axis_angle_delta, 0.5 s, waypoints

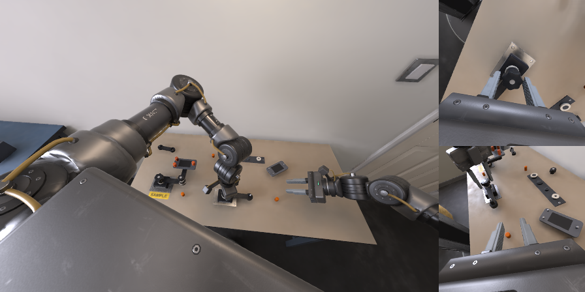R 474 -130 111, -10 82 -57, 99 12 1, 34. L 351 110 70, 1 0 -100, 74 67 1, 48. Head 25 52. Camera 119 32 704, 56 27 -78, 43 -90 0

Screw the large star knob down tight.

right position: 0.0 0.0 0.0
left position: 0.0 0.0 0.0; rotation: 0.01 0.27 0.96 0.4; gripper: 3.3
